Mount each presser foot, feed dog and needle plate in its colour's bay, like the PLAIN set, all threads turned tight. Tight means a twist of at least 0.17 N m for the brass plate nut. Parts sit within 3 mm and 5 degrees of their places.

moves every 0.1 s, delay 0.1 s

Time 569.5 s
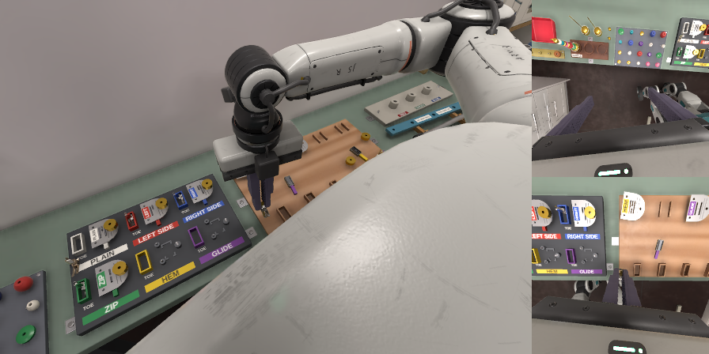C552 R492611317502600498593500538008e566541342 L372555214500600500574500567128e403495146 E458552

R444500479498496500500
R444500479499495500500
R444500478499495501500
R444500478498495501500
R445500479498495500500
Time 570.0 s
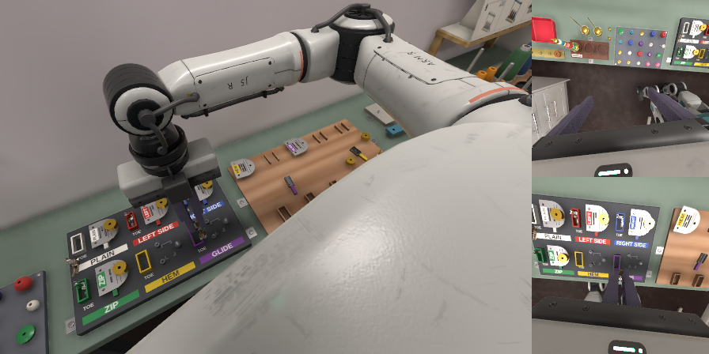C552 R462610305503600495589499545008e530545343 L372555214500600500574500567128e403495146 E458552

R446500480499496500500
R453502482499497501500
R463505486499497501500
R478513493
R490519498
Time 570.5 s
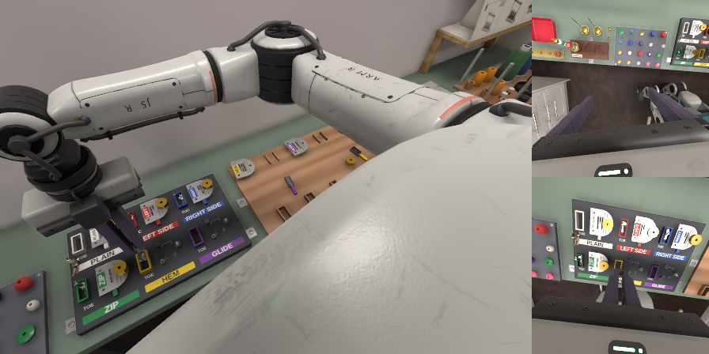C552 R438612295505600492586499551008e504546332 L372555214500600500574500567128e403495146 E458552

R497518500
R499511500
R500505500
hold
hold
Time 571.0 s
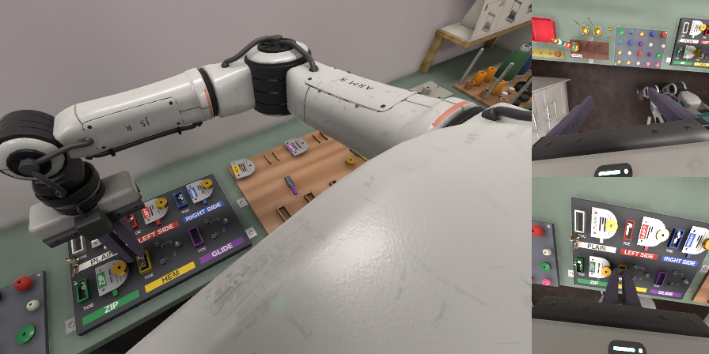C552 R436618295504600492586500551008e502549330 L372555214500600500574500567128e403495146 E458552

hold
R500501501
R500502501501501501500
R501504500
R500505500
R499505501
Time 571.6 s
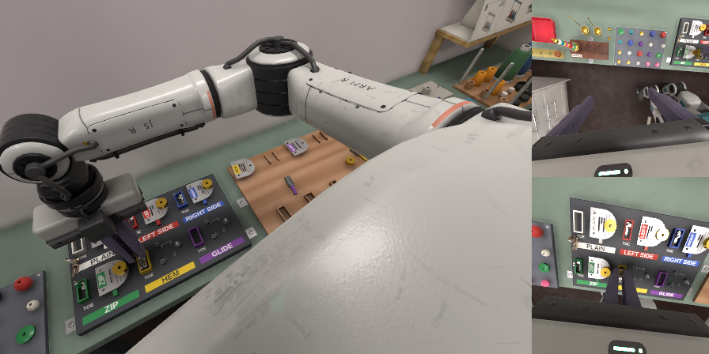C552 R437620295503600493586500550008e503549331 L372555214500600500574500567128e403495146 E458552

R499503502
R500502502501500501500
R501502501503500502500
R502503500505500502500
R501504500505501503500
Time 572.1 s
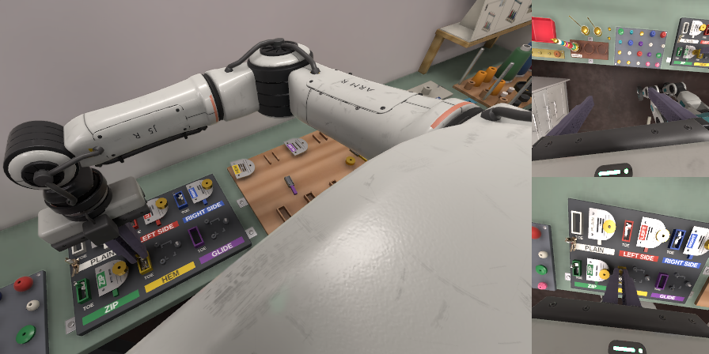C552 R436621296502600496586501550008e503550331 L372555214500600500574500567128e403495146 E458552

R500503499503500502500
R500502499
R499501499501500500500
hold
hold
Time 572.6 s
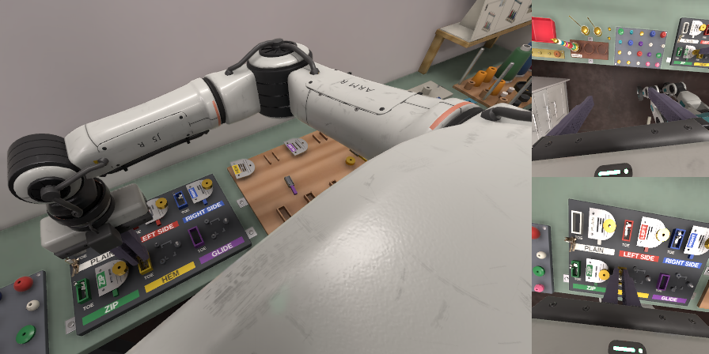C552 R436623295499600501587500550008e503550331 L372555214500600500574500567128e403495146 E458552

hold
R500500500500500500507
hold
hold
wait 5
R500495500
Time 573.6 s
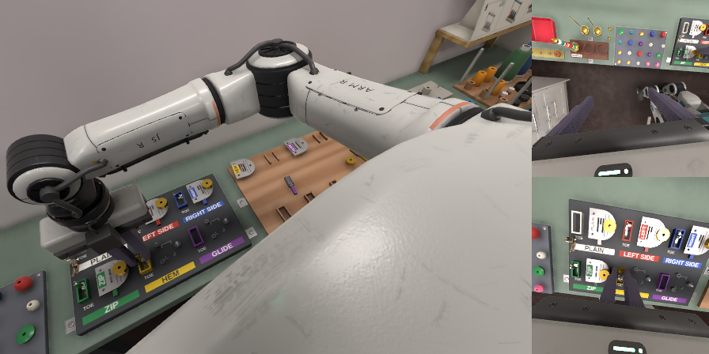C552 R436623295499600501587500550015e503550331 L372555214500600500574500567128e403495146 E458552

R502489501
R507481505
R516479510500500500509
R530485518500499500500
R543494526
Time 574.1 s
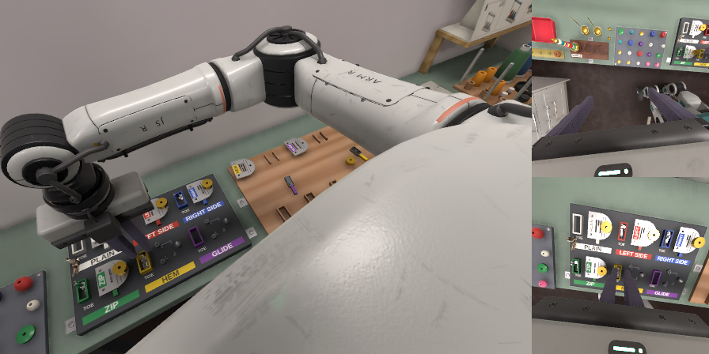C552 R440616298499600501587500550015e506547333 L372555214500600500574500567128e403495146 E458552

R552499531499499499500
R555501532499498499500e559493519
R556501533e563493514
R556500533500498499500e565495508
R556500533e567495502
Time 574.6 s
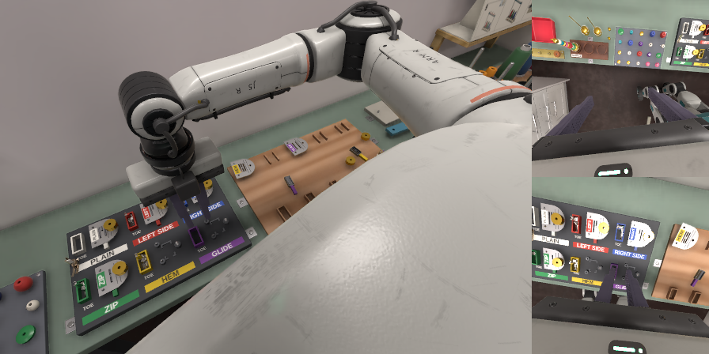C552 R467614314499600500585501552024e536544344 L371555214500600500574500567128e403495146 E458552

R556500533500499499500e565495495
R556500533500499499500e564494489
R556501534500498499500e561490484
R556501534
R556500533500499499500
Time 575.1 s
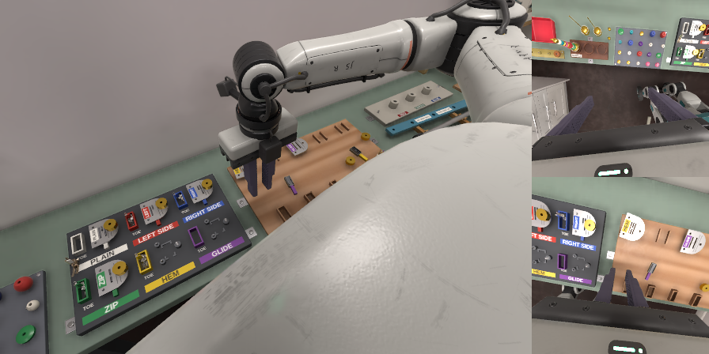C552 R497614332499600500584501555024e573540340 L372555214500600500574500567128e403496146 E458552

R556500533500498499500
R556501534
R556503534500499499500
R556505533500498499500
R555506534
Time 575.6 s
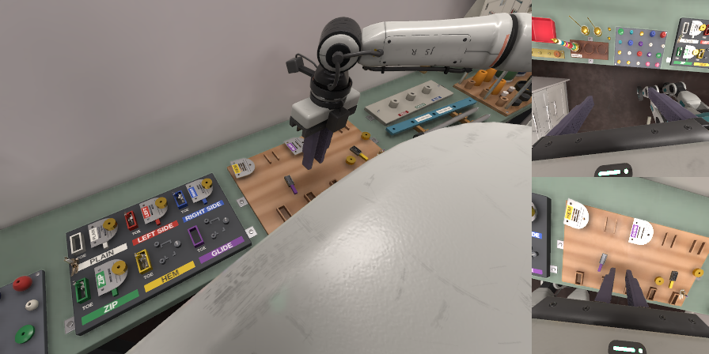C552 R528614350499600500582501557024e598536325 L372554214500600500574500567128e403495146 E458552

R555508533
R549509530500499499500
R542508525500498499500
R527505516
R514503508
